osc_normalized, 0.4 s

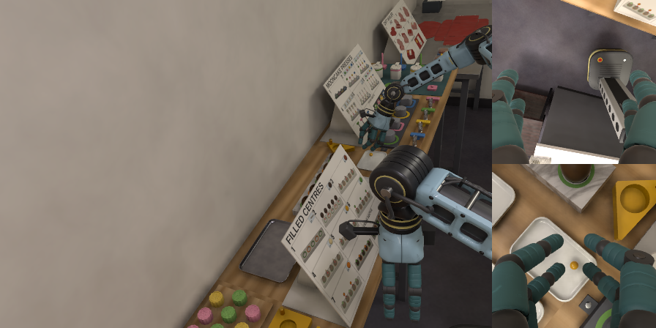R 458 -501 913, 46 19 -87, 39 -92 0, 20, tips 19 -18 131, 19 18 131, -19 18 131, -19 -18 131. L 394 379 1225, 0 0 -100, 0 -100 0, 112, tips 19 66 131, 19 -66 131, -19 -66 131, -19 66 131. Base. Camera 427 865 1823, 30 -77 -56, -95 -23 -19

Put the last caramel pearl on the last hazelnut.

[0.000, -0.005, -0.126, 0.018, 0.000, -0.126, 0.64, 0.000, 0.000, 0.000, 0.000, 0.000, 0.000, 0.000, 0.000, 0.000, 0.000, 0.000, 0.000, 0.000, 0.000, 0.000, 0.000, 0.000, 0.000, -1.00, 0.000, 0.000, 0.000, 0.000, 0.000, 0.000, 0.000, 0.000, 0.000, 0.000, 0.000, 0.000, 0.000, 0.000, 0.000]
